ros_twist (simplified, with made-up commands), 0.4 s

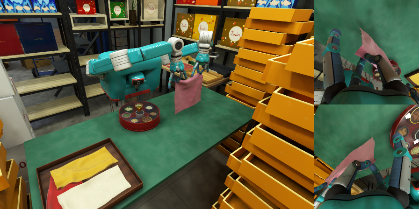R 444 82 254, 8 15 -99, -98 -14 -10, 0, tips 0 6 119, 75 0 122, 0 17 121, -76 0 122. L 440 275 272, 2 1 -100, 100 3 2, 0, tips 0 1 123, 75 0 122, 0 -8 127, -75 0 122. Base. Camera 1097 -560 648, -68 52 -52, 59 81 4

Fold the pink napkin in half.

right_twist: {linear: {x: 0.000, y: 0.000, z: 0.000}, angular: {x: 0.00, y: 0.00, z: 0.00}}
right_gripper: {position: 0.000}
right_thumb: {thumb_x: 0.000, thumb_y: 0.000, thumb_z: 0.000}
right_index: {index_x: 0.000, index_y: 0.000, index_z: 0.000}
right_middle: {middle_x: 0.000, middle_y: 0.000, middle_z: 0.000}
right_ring: {ring_x: 0.000, ring_y: 0.000, ring_z: 0.000}
left_twist: {linear: {x: -0.001, y: 0.001, z: -0.001}, angular: {x: 0.00, y: 0.00, z: 0.00}}
left_gripper: {position: 0.000}
left_thumb: {thumb_x: 0.000, thumb_y: 0.000, thumb_z: 0.000}
left_index: {index_x: 0.000, index_y: 0.000, index_z: 0.000}
left_middle: {middle_x: 0.000, middle_y: 0.000, middle_z: 0.000}
left_ring: {ring_x: 0.000, ring_y: 0.000, ring_z: 0.000}
cmd_vel: {linear: {x: 0.000, y: 0.000}, angular: {z: 0.000}}
